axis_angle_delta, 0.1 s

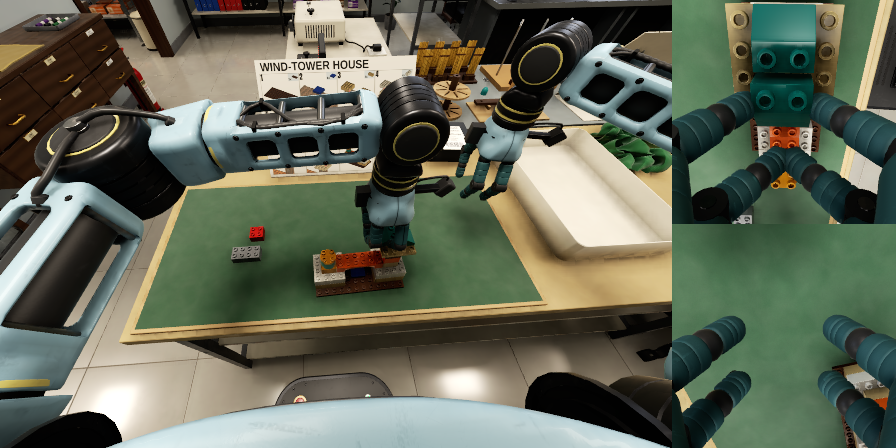R 465 -303 181, 0 0 -100, -98 20 0, 42, tips 19 -29 131, 19 29 131, -19 29 131, -19 -28 131. L 366 -100 165, 3 0 -100, -100 -4 -3, 24, tips 19 19 129, 19 -21 131, -19 -3 131, -19 6 130. Base. Head -4 54. Camera 127 -7 535, 58 -4 -81, -7 -100 0

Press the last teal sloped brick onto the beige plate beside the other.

right position: 0.0 0.0 0.0; gripper: 4.1; thumb: 0.0 0.0 0.0; index: 0.0 0.0 0.0; ring: 0.0 0.0 0.0
left position: 0.0 -0.1 0.0; rotation: -0.76 -0.65 0.01 0.3; gripper: 0.9; thumb: 0.0 -2.9 -1.5; index: 0.0 4.6 -3.2; middle: 0.0 4.1 -4.1; ring: 0.0 -4.0 -3.7
base: 0.0 0.0 0.0
